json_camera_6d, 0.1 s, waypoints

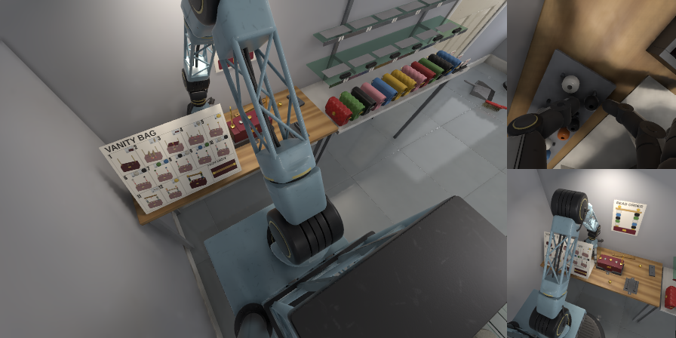R -239 -160 982, -9 63 77, 86 44 -26, 34, tips 0 -30 176, 30 125 157, 0 27 178, -30 125 157. Camera 799, 0 -51 -86
{"arm": {"position": [-0.239, -0.160, 0.982], "rotation": [0.505, -0.640, 0.578, 0.858, 0.441, -0.262], "gripper": 0.034, "thumb": [0.000, -0.030, 0.176], "index": [0.030, 0.125, 0.157], "middle": [0.000, 0.027, 0.178], "ring": [-0.030, 0.125, 0.157]}}

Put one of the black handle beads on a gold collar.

{"arm": {"position": [-0.239, -0.160, 0.982], "rotation": [0.502, -0.641, 0.580, 0.860, 0.440, -0.258], "gripper": 0.028, "thumb": [0.000, -0.026, 0.176], "index": [0.030, 0.125, 0.157], "middle": [0.000, 0.024, 0.178], "ring": [-0.030, 0.125, 0.157]}}
